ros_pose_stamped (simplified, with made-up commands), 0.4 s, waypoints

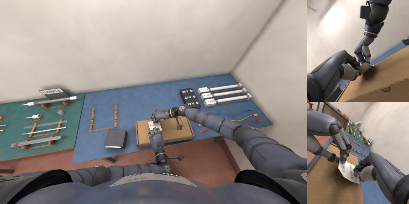R 450 -13 870, 0 34 -94, 9 94 34, 0, tips 15 41 124, 21 51 126, 4 50 125, -13 51 122, -27 53 110. L 375 -19 889, 76 19 -62, -60 -15 -79, 0, tips 16 -42 123, 21 -54 124, 4 -53 125, -12 -50 121, -28 -52 110. Base. Head 0 56. Camera 121 0 1592, 57 0 -82, 0 -100 0
right_pose: {position: {x: 0.4496, y: -0.0126, z: 0.8702}, orientation: {x: -0.043, y: -0.984, z: -0.172, w: 0.008}}
right_gripper: {position: 0.0000}
right_thumb: {thumb_x: 0.0146, thumb_y: 0.0412, thumb_z: 0.1243}
right_index: {index_x: 0.0211, index_y: 0.0513, index_z: 0.1259}
right_middle: {middle_x: 0.0040, middle_y: 0.0498, middle_z: 0.1254}
right_ring: {ring_x: -0.0125, ring_y: 0.0513, ring_z: 0.1219}
right_little: {little_x: -0.0275, little_y: 0.0526, little_z: 0.1096}
left_pose: {position: {x: 0.3754, y: -0.0188, z: 0.8893}, orientation: {x: -0.708, y: 0.555, z: -0.269, w: 0.344}}
left_gripper: {position: 0.0000}
left_thumb: {thumb_x: 0.0155, thumb_y: -0.0422, thumb_z: 0.1230}
left_index: {index_x: 0.0206, index_y: -0.0536, index_z: 0.1245}
left_middle: {middle_x: 0.0043, middle_y: -0.0530, middle_z: 0.1247}
left_ring: {ring_x: -0.0121, ring_y: -0.0496, ring_z: 0.1211}
left_little: {little_x: -0.0280, little_y: -0.0518, little_z: 0.1096}
base: {forward: 0.0000, left: 0.0000, turn_left: 0.000}
head: {pan: 0.001, tilt: 0.970}

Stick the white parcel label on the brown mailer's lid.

right_pose: {position: {x: 0.4448, y: -0.0129, z: 0.8546}, orientation: {x: -0.043, y: -0.984, z: -0.172, w: 0.008}}
right_thumb: {thumb_x: 0.0149, thumb_y: 0.0443, thumb_z: 0.1234}
right_index: {index_x: 0.0209, index_y: 0.0475, index_z: 0.1246}
right_middle: {middle_x: 0.0041, middle_y: 0.0492, middle_z: 0.1247}
right_ring: {ring_x: -0.0125, ring_y: 0.0512, ring_z: 0.1219}
right_little: {little_x: -0.0275, little_y: 0.0534, little_z: 0.1096}
left_pose: {position: {x: 0.3711, y: -0.0199, z: 0.8806}, orientation: {x: -0.708, y: 0.556, z: -0.268, w: 0.344}}
left_thumb: {thumb_x: 0.0162, thumb_y: -0.0488, thumb_z: 0.1205}
left_index: {index_x: 0.0202, index_y: -0.0469, index_z: 0.1217}
left_middle: {middle_x: 0.0045, middle_y: -0.0488, middle_z: 0.1226}
left_ring: {ring_x: -0.0121, ring_y: -0.0498, ring_z: 0.1211}
left_little: {little_x: -0.0279, little_y: -0.0518, little_z: 0.1096}
base: {forward: 0.0001, left: 0.0000, turn_left: 0.000}
head: {pan: 0.001, tilt: 0.968}
